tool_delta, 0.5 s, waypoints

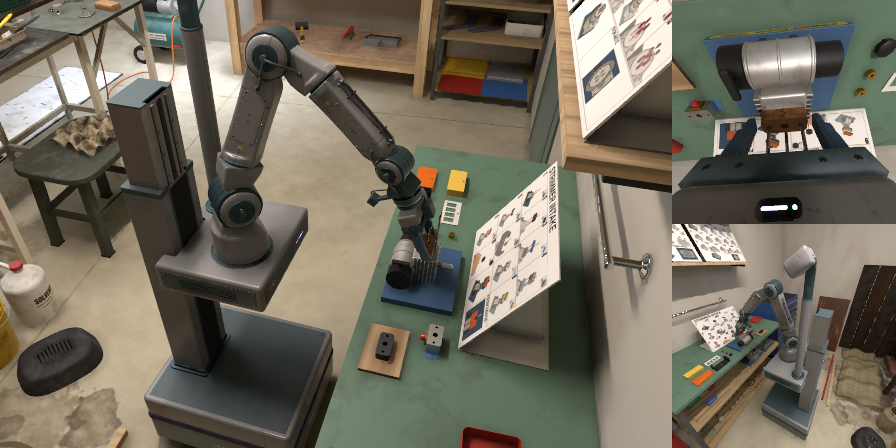R 219 865 985, 40 91 -11, 28 -1 96, 80. Base. Camera 987, 0 63 77, 100 0 0

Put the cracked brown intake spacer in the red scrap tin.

R499500498500500499478 B500500500
